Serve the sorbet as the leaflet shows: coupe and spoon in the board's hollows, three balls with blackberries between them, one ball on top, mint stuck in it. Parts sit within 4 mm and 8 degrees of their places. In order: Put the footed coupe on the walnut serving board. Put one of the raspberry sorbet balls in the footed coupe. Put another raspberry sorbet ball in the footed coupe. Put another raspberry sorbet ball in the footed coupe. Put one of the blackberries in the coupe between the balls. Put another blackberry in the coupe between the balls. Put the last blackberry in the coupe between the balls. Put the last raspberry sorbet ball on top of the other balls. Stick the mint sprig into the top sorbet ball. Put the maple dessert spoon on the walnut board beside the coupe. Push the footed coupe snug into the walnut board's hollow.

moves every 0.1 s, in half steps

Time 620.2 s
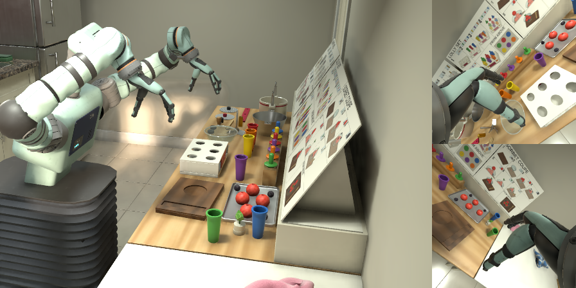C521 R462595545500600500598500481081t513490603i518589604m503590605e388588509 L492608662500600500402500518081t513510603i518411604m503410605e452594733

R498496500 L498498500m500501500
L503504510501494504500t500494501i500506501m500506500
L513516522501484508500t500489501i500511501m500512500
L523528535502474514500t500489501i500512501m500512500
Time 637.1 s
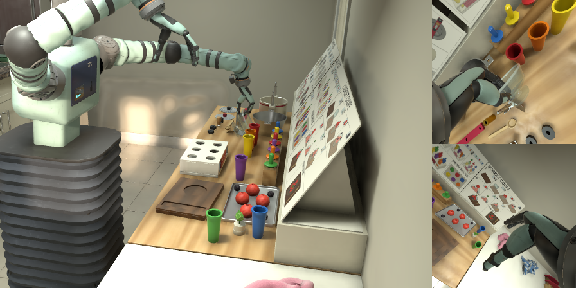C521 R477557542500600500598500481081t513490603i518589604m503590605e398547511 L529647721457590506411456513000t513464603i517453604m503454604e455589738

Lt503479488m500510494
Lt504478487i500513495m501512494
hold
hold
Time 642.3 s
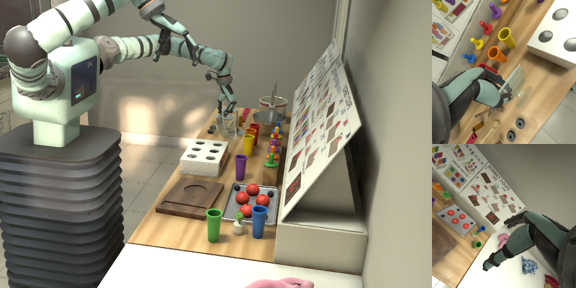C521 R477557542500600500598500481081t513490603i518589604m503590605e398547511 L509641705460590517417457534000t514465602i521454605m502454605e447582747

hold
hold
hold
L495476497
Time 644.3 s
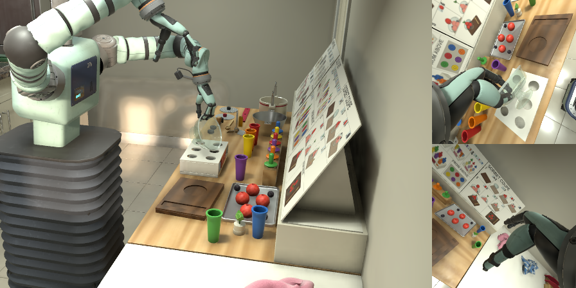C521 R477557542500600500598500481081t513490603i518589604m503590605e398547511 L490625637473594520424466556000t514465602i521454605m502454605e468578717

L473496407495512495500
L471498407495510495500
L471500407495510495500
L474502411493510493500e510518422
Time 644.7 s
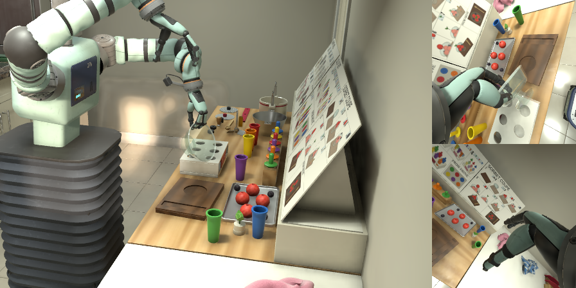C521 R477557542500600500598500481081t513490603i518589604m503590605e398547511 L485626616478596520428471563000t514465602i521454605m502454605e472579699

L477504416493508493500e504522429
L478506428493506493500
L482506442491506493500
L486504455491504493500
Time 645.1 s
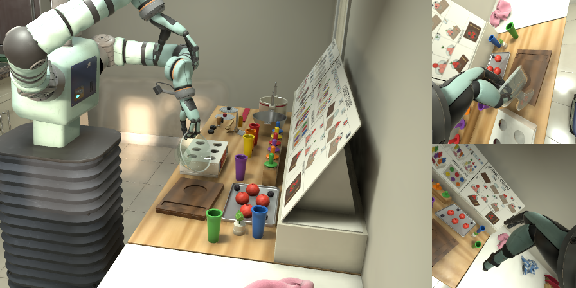C521 R477557542500600501598500481081t513490603i518589604m503590605e398547511 L481628600483597516430477567000t514465602i521454605m502454605e473583685

L489502467493504495500
L494500485
L498498498
hold
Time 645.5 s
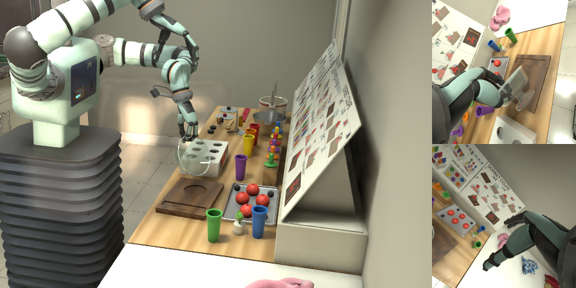C521 R477557542500600501598500481081t513490603i518589604m503590605e398547511 L480629597485598515430479569000t514465602i521454605m502454605e472584682

hold
hold
hold
L499496504
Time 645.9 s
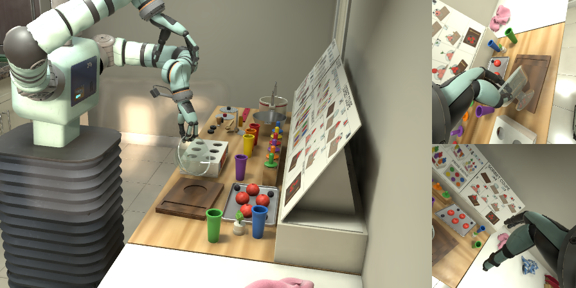C521 R477557542500600501598500481081t513490603i518589604m503590605e398547511 L480629597485598514430479569000t514465602i521454605m502454605e472584682

L499496506
hold
hold
hold
L496504503493500491500
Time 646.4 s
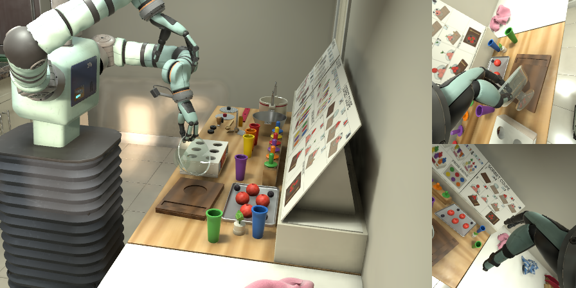C521 R477557542500600501598500481081t513490603i518589604m503590605e398547511 L480629597485598514430479569000t514465602i521454605m502454605e472584682

L494512503485500480500
L492516503483500476500
L492516503483500476500
L492518503482500474500
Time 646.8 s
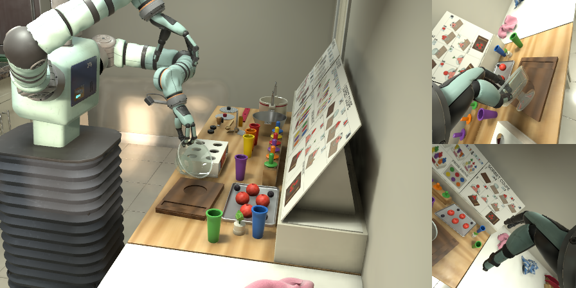C521 R477557542500600501598500481081t513490603i518589604m503590605e398547511 L480633597502600503429499570000t514465602i521454605m502454605e472590687

L492518503480500474500
L492518503481500476500
L492520503481500476500
L492520503480500474500
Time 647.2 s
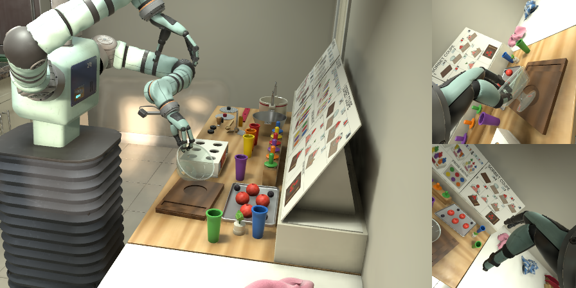C521 R477557542500600501598500481081t513490603i518589604m503590605e398547511 L479638597520597489431522569000t514465602i521454605m502453605e471599691

L492520503480500474500
L494518503480500474500
L494518503480498474500
L494520503481498476500
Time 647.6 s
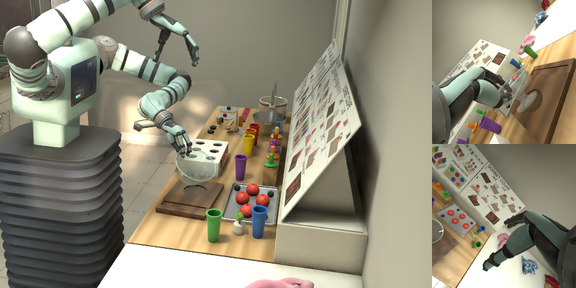C521 R477557542500600501598500482081t513490603i518589604m503590605e398547511 L479643596538589475437544563000t513465602i521454605m502453605e467611695

L492520503481498476500
L492520501480498474500
L494520501480498474500e478538505
L494520503480498474500e478534503
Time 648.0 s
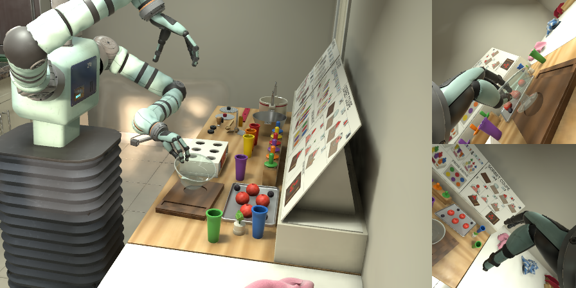C521 R477557542500600501598500481081t513490603i518589604m503590605e398547511 L478648596553577464445563555000t513465602i521454605m502453605e462621696

L494520503478498475500e476538503
L494520501479498477500e476536499
L494518501483498478500e479532497
L494508503490498487500e488518498
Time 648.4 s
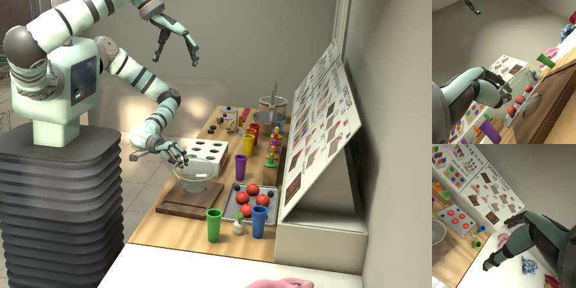C521 R477557542500600501598500481081t513490603i518589604m503590605e398547511 L478652595566561455457579544000t512465602i521454604m502452605e457628696

L496500503495500495500
Lt502489496
Lt503491497
hold
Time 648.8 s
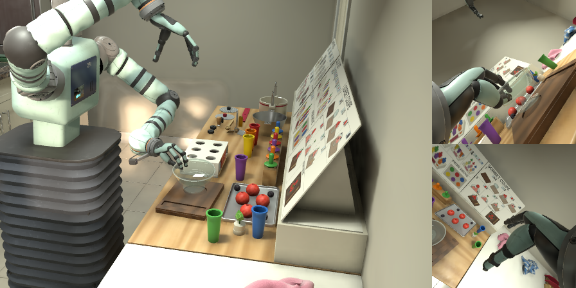C521 R477557542500600501598500481081t513490603i518589604m503590605e398547511 L478653595567559454459580543000t513465603i521454604m502452606e456629696

L503498506496504501500t503491496
L505500509492508501500
L506502511490510501500t502490496
L506502511490510499500
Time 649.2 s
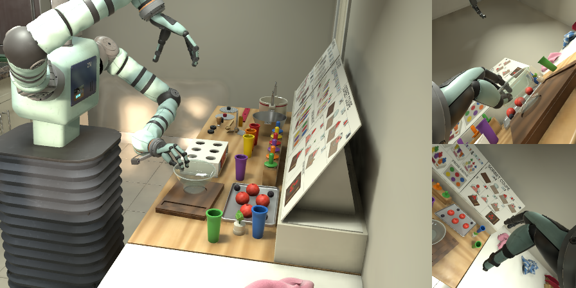C521 R477557542500600501598500481081t513490603i518589604m503590605e398547511 L479654596564557449460582541000t514466603i521454604m502453605e457628699

L505500509490510499500
L505502509490512501500
L505502509490512501500
L505502509490510501500
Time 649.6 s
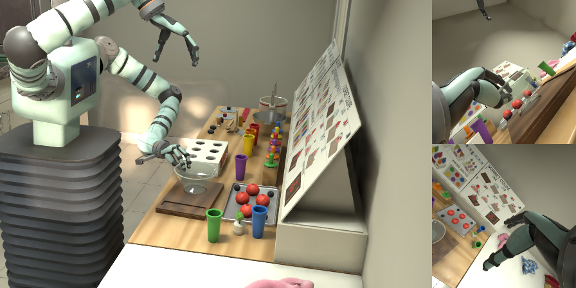C521 R477557542500600501598500481081t513490603i518589604m503590605e398547511 L480655598559554440462584539000t514466603i521454604m502453605e458626702

L503500506
hold
hold
L496498501500498498500
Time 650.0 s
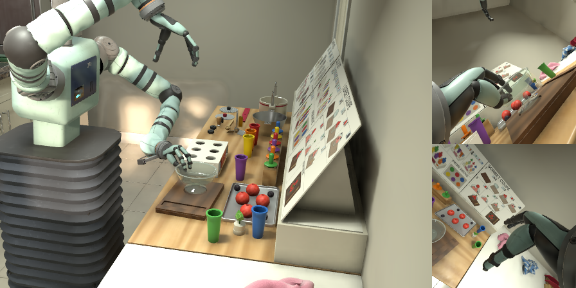C521 R477557542500600501598500481081t513490603i518589604m503590605e398547511 L481655598557553437463585538000t514466603i521454604m502453605e458625703

L496502501
L496502501500496498500
L494502501501496496500
L494502501
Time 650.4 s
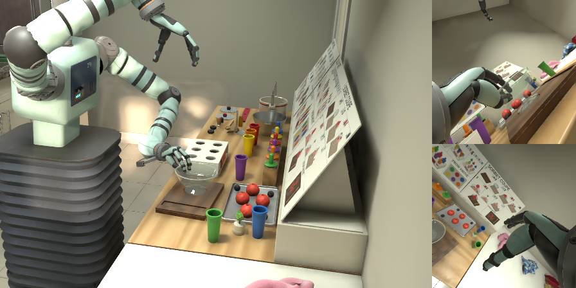C521 R477557542500600501598500481081t513490603i518589604m503590605e398547511 L480657598559552439463585538000t514466603i521454604m502453605e457627702

L496502501500496498500
L496500501
hold
hold
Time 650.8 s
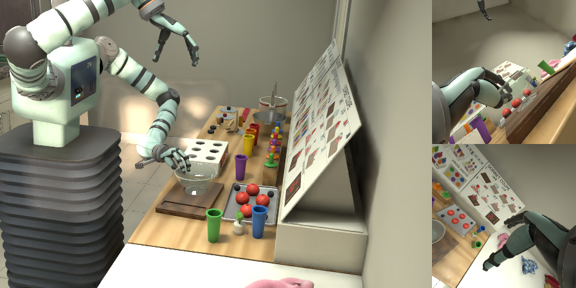C521 R477557542500600501598500481081t513490603i518589604m503590605e398547511 L480657597561552440463585537000t514466603i521454604m502453605e456629701

Lt500505500i500497500m500496500
Lt501506500
Lt503505500i499496500
Lt502507500i499496500m500496499
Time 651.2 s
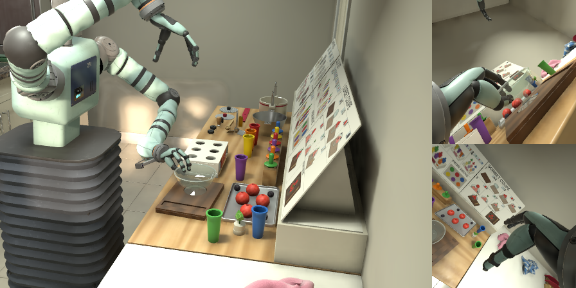C521 R477557542500600501598500481081t513490603i518589604m503590605e398547511 L480657597561552440463585537008t514470602i520451604m502449605e456629701

L498498502t499507501
Li499496500m501496500e506492497
Li499495501m501495501
Lt498503501i499494501
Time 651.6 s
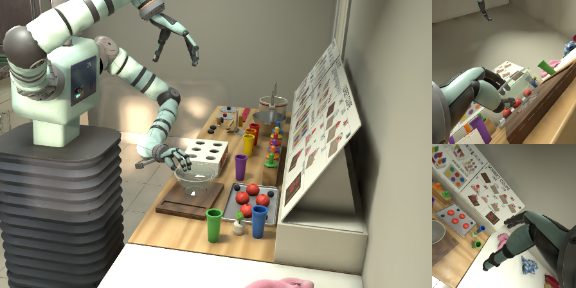C521 R477557542500600501598500481081t513490603i518589604m503590605e398547511 L480657597561552440463585537019t514477603i519446605m503445605e457628701

Li499496501
hold
hold
L497484506507500505500
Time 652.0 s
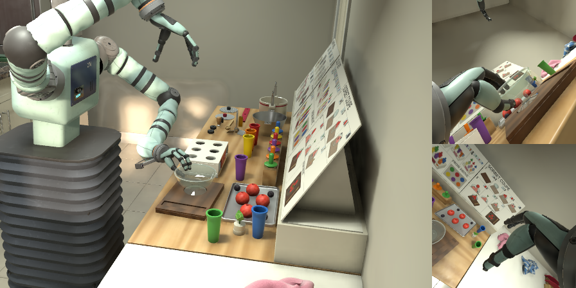C521 R477557542500600501598500481081t513490603i518589604m503590605e398547511 L480657598561553440463585538024t513479604i518442606m503443605e457628701

L495468509512500513500
L494456513516500516500
L494450519521498519500
L500454526521492521500e524454515
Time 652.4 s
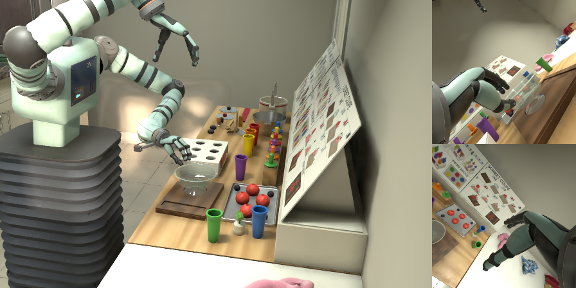C521 R477557542500600501598500481081t513490603i518589604m503590605e398547511 L479649601553568450451573548024t513479604i518442606m503442605e461621705

L508462531521486523500
L517468534521484523500
L521474536519482524500
L523478539517480522500
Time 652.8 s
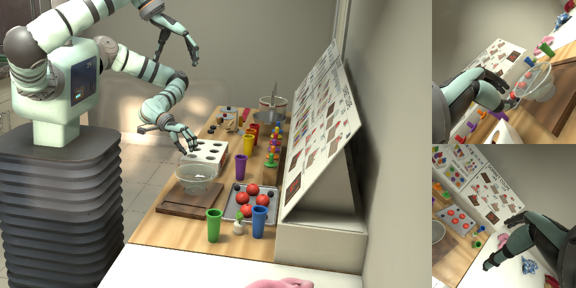C521 R477557542500600501598500481081t513490603i518589604m503590605e398547511 L483643609545583467434556550024t513479604i518442606m503442605e464613708

L524480541517478522500e509470509
L528482541515478524500e511468507
L527482539513478524500e511468507
L528482541513478524500
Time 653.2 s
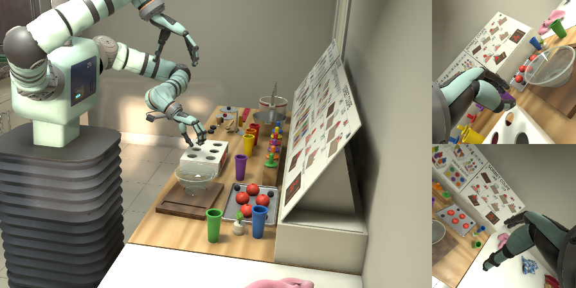C521 R477557542500600501598500481081t513490603i518589604m503590605e398547511 L489640618533593483418537543024t513479604i518442606m503442605e466606710

L530482540513478524500
L530484542511478525500
L528482543509478525500
L528482541510478527500
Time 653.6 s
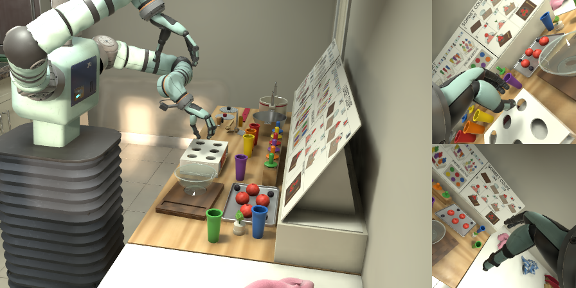C521 R477557542500600501598500481081t513490603i518589604m503590605e398547511 L495637628516599495406517530024t513479604i518442606m503442605e467600712

L527482539507478525500
L523484533505482522500
L518488528504486518500
L508492517503492510500
